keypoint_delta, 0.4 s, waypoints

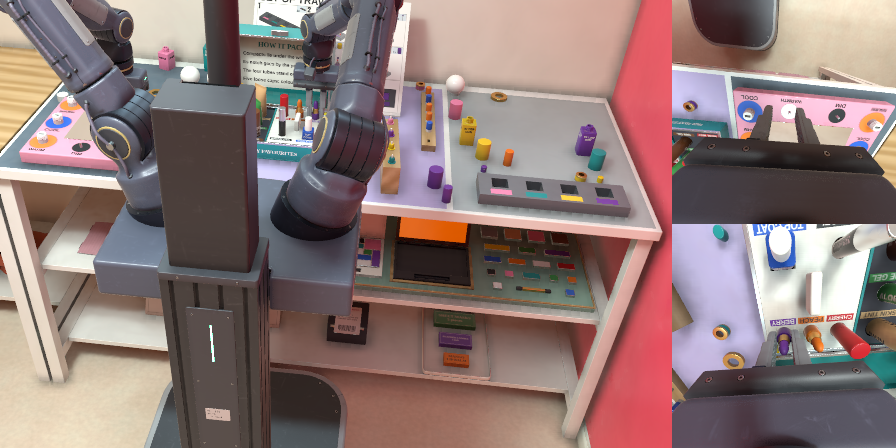R -10 900 1652, 0 100 0, -99 0 10, 20. L -430 822 1429, 0 100 0, -100 0 8, 32. Base. Camera 1749, 3 61 80, 100 -5 0

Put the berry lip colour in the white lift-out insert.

R500500500511500499489500501 L500500500 B500500500
